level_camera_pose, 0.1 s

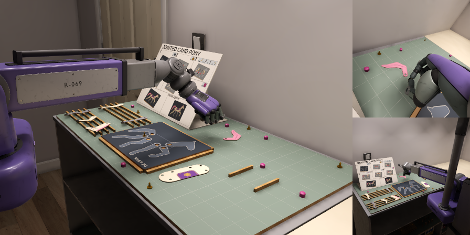R 120 389 1055, 17 95 26, 85 -1 -52, 0, tips 17 39 104, 20 54 103, 7 33 73, -8 29 66, -17 31 59. Base. Camera 452, 0 33 94, 100 0 0
R530597514517595526585499448000t500500500i500500500m500500500r500500500l500500500 B500500500

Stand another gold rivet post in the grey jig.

R513598519516595526585500448000t501503498i500497498r500500498l501500501
